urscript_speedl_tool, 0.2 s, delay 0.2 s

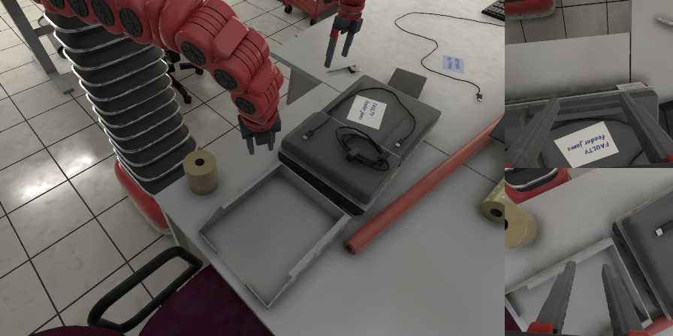R 33 534 465, 8 96 28, 97 -13 19, 35. L 280 530 843, 0 100 0, 72 0 69, 80. Camera 730, 2 80 60, 100 -2 0

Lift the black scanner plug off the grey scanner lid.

speedl(in_tool([0.066, 0.076, 0.054, -0.22, 0.25, 0.64]), a=5) # right
rq_move(144) # right
speedl(in_tool([0.000, 0.000, 0.000, 0.00, 0.00, 0.00]), a=5) # left
rq_move(0) # left
